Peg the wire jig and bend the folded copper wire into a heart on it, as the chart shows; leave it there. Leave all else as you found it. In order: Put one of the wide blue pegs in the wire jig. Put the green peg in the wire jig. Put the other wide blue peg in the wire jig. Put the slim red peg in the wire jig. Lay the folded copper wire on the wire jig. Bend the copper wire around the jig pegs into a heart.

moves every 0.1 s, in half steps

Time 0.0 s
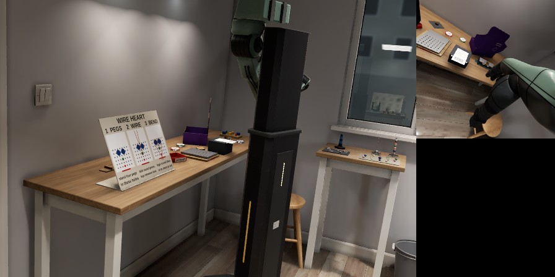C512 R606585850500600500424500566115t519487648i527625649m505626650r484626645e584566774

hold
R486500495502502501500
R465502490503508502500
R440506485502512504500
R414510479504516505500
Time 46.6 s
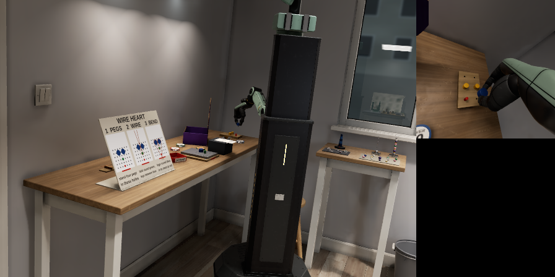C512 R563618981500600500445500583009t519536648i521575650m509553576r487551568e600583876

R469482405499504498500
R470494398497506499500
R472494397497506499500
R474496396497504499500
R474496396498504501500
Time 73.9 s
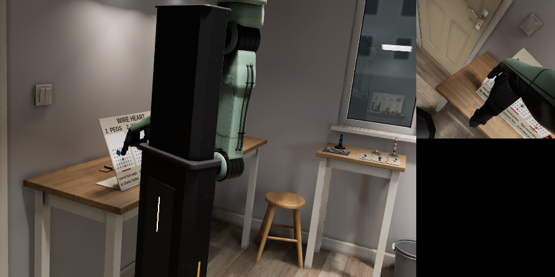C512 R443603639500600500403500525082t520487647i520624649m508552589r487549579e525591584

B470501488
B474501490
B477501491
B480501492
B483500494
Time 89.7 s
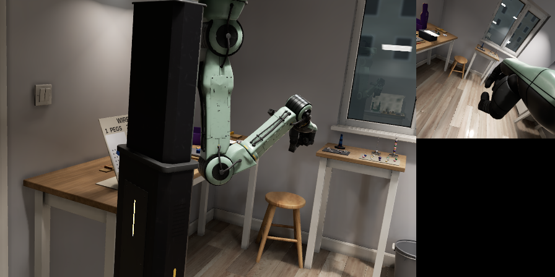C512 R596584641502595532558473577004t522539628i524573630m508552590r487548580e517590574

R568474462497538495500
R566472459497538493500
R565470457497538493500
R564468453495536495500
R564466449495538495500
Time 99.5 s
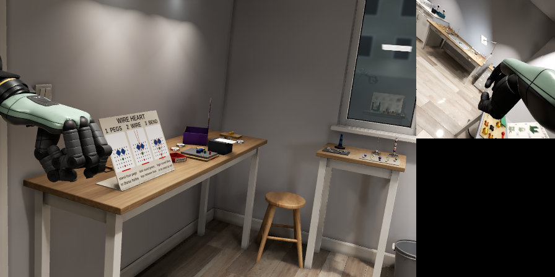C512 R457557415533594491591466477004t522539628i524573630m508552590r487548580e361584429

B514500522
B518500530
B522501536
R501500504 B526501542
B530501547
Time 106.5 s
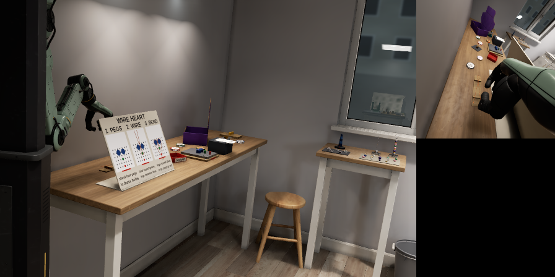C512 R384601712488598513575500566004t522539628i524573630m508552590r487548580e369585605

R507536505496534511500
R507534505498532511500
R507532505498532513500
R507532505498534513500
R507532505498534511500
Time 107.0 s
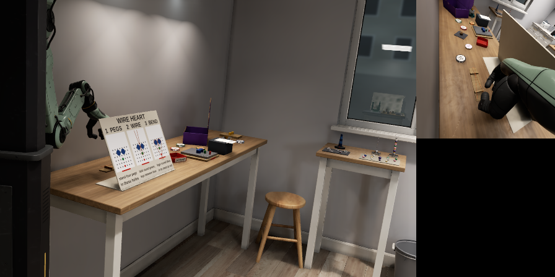C512 R386610714481597516592512538004t522539628i524573630m508552590r487548580e369583609

R507530505498534511500
R507528503498534511500
R506528501500534510500
R507526503500536510500
R507524503500536508500
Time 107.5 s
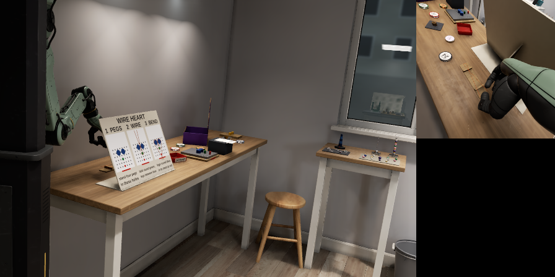C512 R387618715477595522597522506004t522539628i524573630m508552590r487548580e369581613

R505524503500534508500
R504526501499534506500
R504524501499534506500
R505522503499534504500
R505522503496534503500
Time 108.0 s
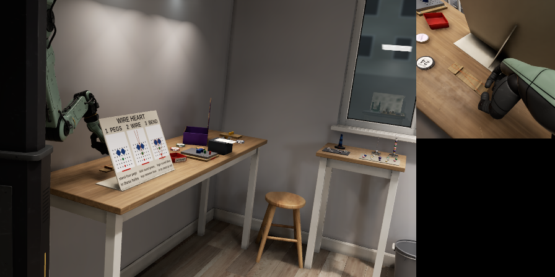C512 R389625716480593530592528474004t522539628i524573630m508552590r487548580e369579618

R502522502494534503500
R502522502494534503500
R503520504492532502500
R500520502488530500500
R500518502486530501500
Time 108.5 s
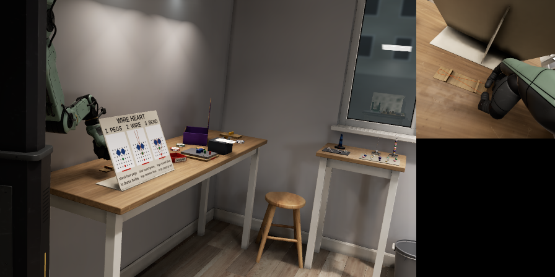C512 R390631717488595528578527444004t522539628i524573630m508552590r487548580e369572628

R501516504484528501500
R503514504484526501500
R502512502484522503500
R500506500490514502500
hold
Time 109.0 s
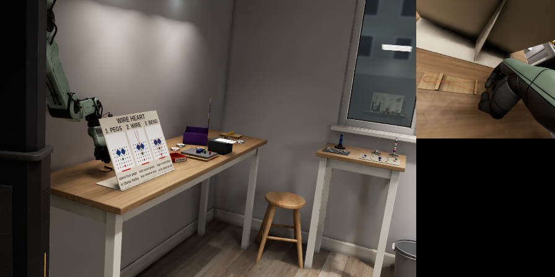C512 R390635717492598518563519425004t522539628i524573630m508552590r487548580e370561642

hold
hold
R500514500
R500528502
R500530502
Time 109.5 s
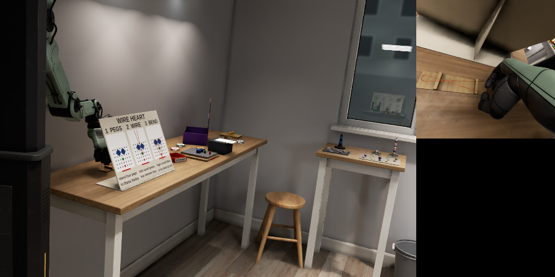C512 R390638717491598518564519425004t522539628i524573630m508552590r487548580e370561643

R500526500
R500522498
R500516500
R500508500
hold
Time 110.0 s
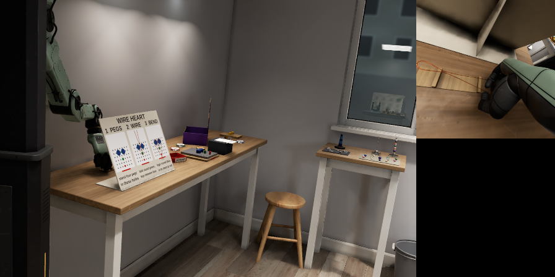C512 R390644717492598518564519425004t522539628i524573630m508552590r487548580e370559644

Rt500501500i500499500
R500500500t500505500i500496500
hold
Ri501495500
Rt500503500i501495500
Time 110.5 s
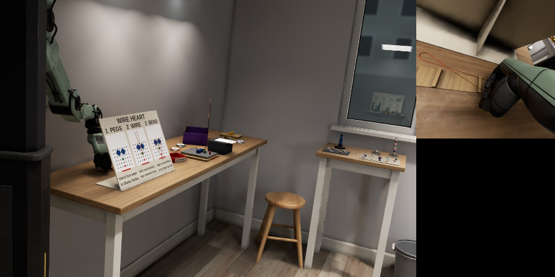C512 R390644717492598518564519425000t522544628i524569630m508552590r487548580e370559644

Rt500503500
Rt500503500i500495500
Rt500503500i500495500
Rt500504500
Rt500504500i501495499
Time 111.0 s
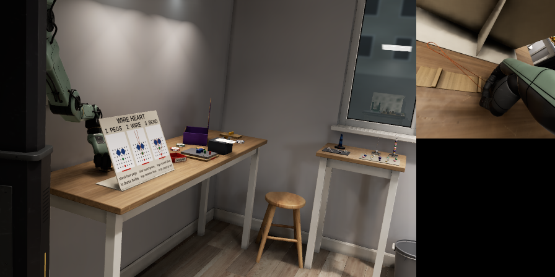C512 R390644717492598518564519425000t522547629i525563631m508552589r487548580e370559644

Rt500505500
Rt500505499
Rt500506499
Rt500502498i500498498
Rt501506496i501494496m500500499r500500498
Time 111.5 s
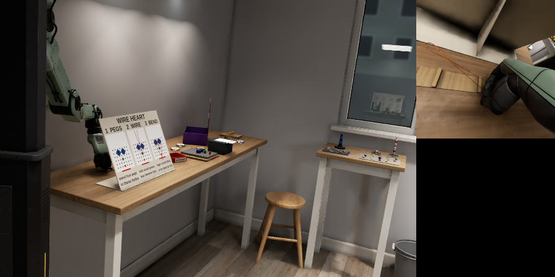C512 R390644717492598518564519425000t522549630i525563632m508552589r487548580e370559644

Rt502510493i502490493m500500496r500500496
Rt503513492i503487492
Rt502513493m500500496r500500496
Rm500500496r500500497
Rm500500496r500500497
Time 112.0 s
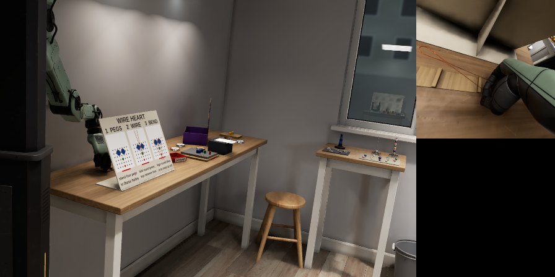C512 R390644717492598518564519425000t522549629i525562631m508552584r487549575e370559644

Rm500500496r500500497
Rm500500496r500501497
Rm500500496r500501497
R500498500m500500496r500501497
R500488500m500501497r500501497
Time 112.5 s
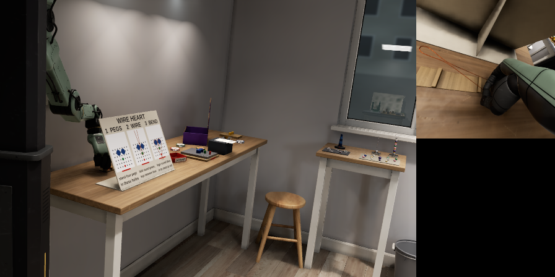C512 R390644717492598518564519425000t522549629i525562631m508552578r487550570e370559644

R500474500
R500466500m500501499r500502498
R500464500m500501499
R500458500
R500452500
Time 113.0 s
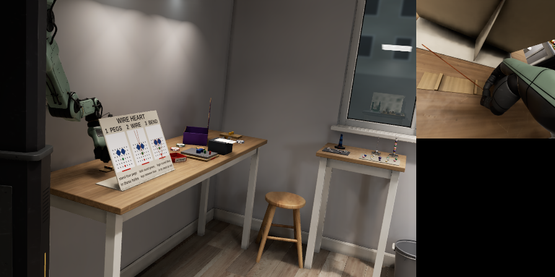C512 R390634717492598518564519425000t522549629i525562631m508554576r487552567e370562642

R500456500
R500464500
R498478500
hold
hold
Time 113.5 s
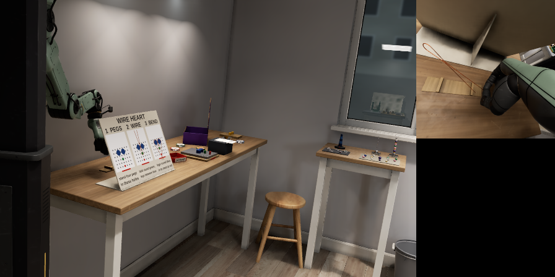C512 R390626717491598518564519425000t522549629i525562631m508554576r487552567e370562641

hold
hold
hold
hold
hold
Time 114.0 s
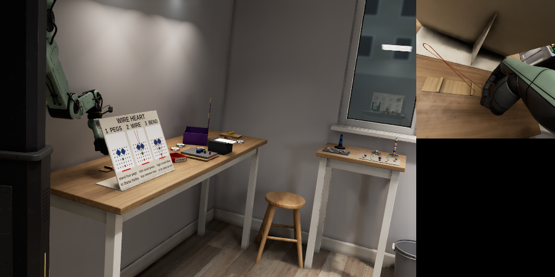C512 R390626717492598518564519425000t522549629i525562631m508554576r487552567e370562641

hold
R501494504506488499500
R499486506512474498500
R499484504515470495500
R499484506515470495500
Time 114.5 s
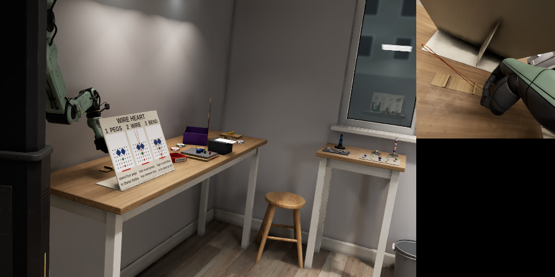C512 R390624718490597523575523437000t522549629i525562631m508554576r487552567e369567635

R499484506513470495500
R499480506513470493500
R499478506515470493500
R497476507513472493500
R497472505513472491500
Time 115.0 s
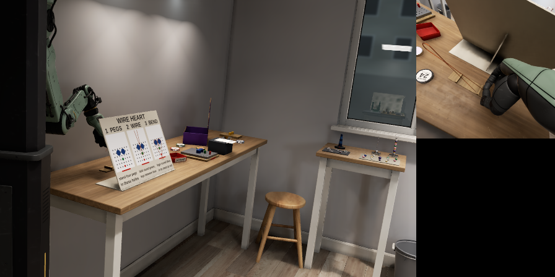C512 R389619720487594531589525462000t522549629i525562631m508554576r487552567e368575625

R497468505512472489500
R498462502511472486500
R498456500511472484500
R497448496511472482500
R495440493508474480500
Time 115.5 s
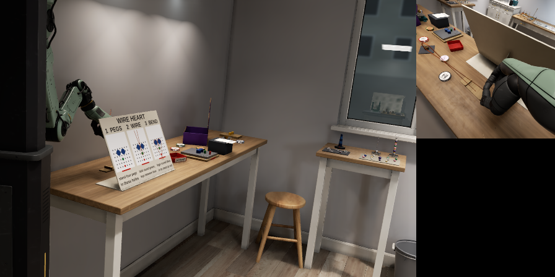C512 R389606721490592539599513493000t522549629i525562631m508554576r487552567e366580616

R495430487504474477500
R497422484499474476500
R498418480495476476500
R500418478494478479500
R505418475490480480500
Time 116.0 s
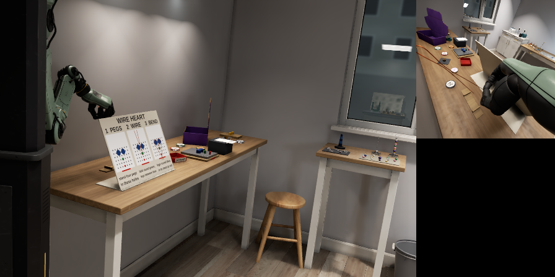C512 R388584716501593537598492517000t522549629i525562631m508554576r487552567e364581613

R509420474486480478500
R513422473486480478500
R519426472484480481500
R527430470484480481500
R533436471486480478500
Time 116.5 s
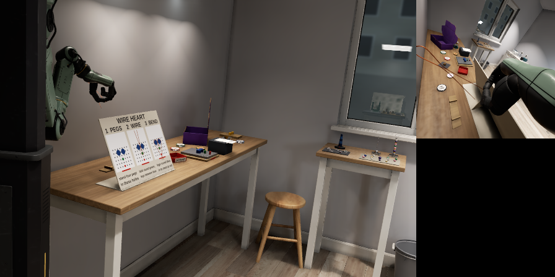C512 R393565709513596526591478536000t522549629i525562631m508554576r487552567e364578619

R539444472488480478500
R544452473488480478500
R541464478493484483500
R530478486496490489500
R515490493498496492500
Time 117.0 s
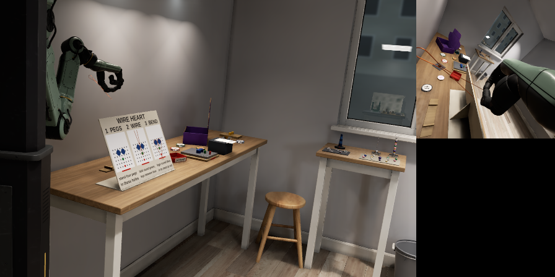C512 R405552701527594520577467554000t522549629i525562631m508554576r487552567e368578620

R504496499
hold
hold
hold
hold
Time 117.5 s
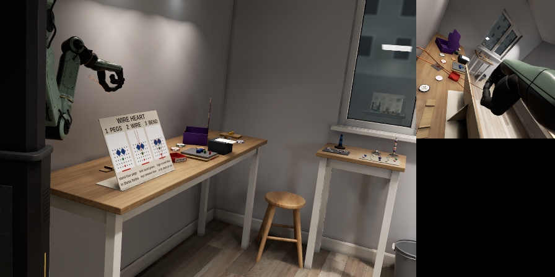C512 R405551701528594520577465554000t522549629i525562631m508554576r487552567e368578620

hold
hold
hold
hold
hold
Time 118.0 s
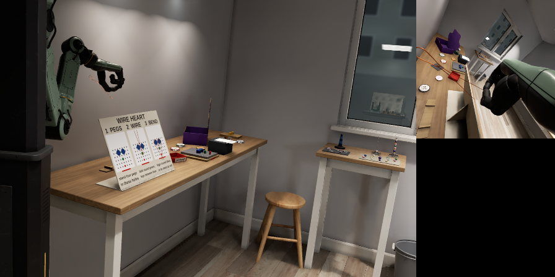C512 R405551701528594520577465554000t522549629i525562631m508554576r487552567e368578620

hold
hold
hold
hold
hold
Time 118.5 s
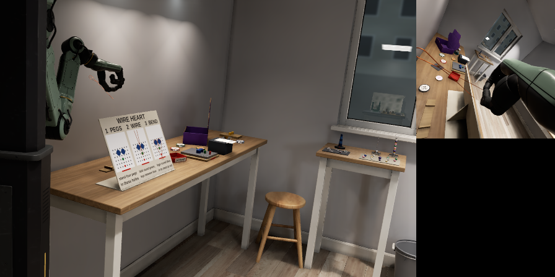C512 R405551701528594520577465554000t521549629i525562631m508554576r487552567e368578620

hold
B497500497
B490500491
B481500483
B472501475
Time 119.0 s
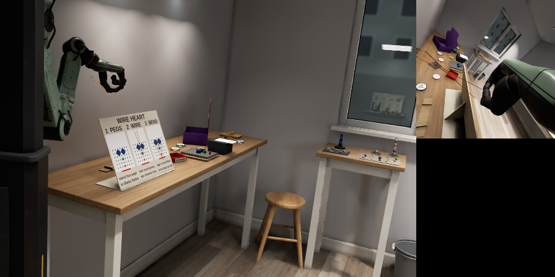C512 R409552697529594519578466552000t522549629i525562631m508554576r487552567e370578615

R502496491 B463501467
B456502462
R501498496 B450502457
B446502455
B443503452
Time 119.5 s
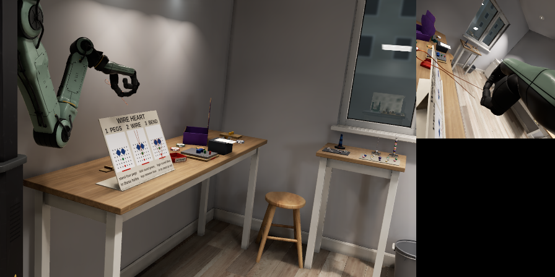C512 R429551663531594515585466540000t521549629i525562631m508554576r487552567e378578589

B440503449
B440503450
B441503452
B444503453
B448502457
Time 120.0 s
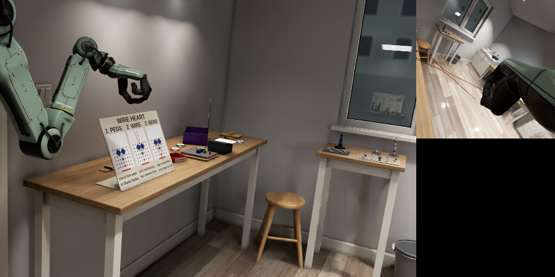C512 R447551616533594509591465523000t521549629i525562631m508554576r487552567e383578554

B453502462
B460501467
B468501473
B476501479
B485501487
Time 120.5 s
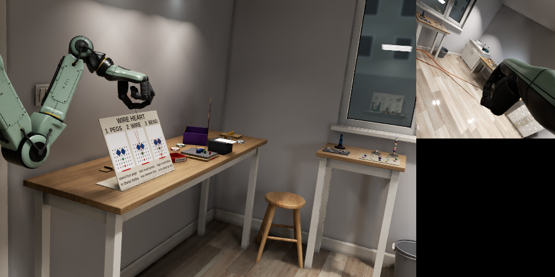C512 R453551586534594505593465512000t521549629i525562631m508554576r487552567e382578532

R499502506
B501500496
B506500490
B509500482
B513500474
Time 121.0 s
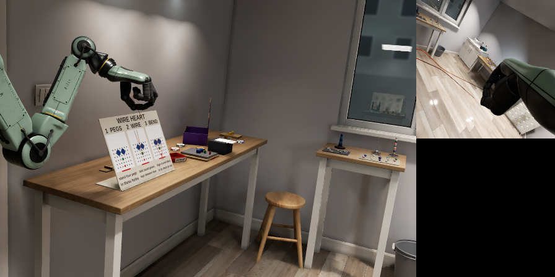C512 R456551584535594503593465509000t521549629i525562631m508554576r487552567e384578532

R503500497 B516500467
B520500461
B523499455
B525499449
R503502500 B528499446
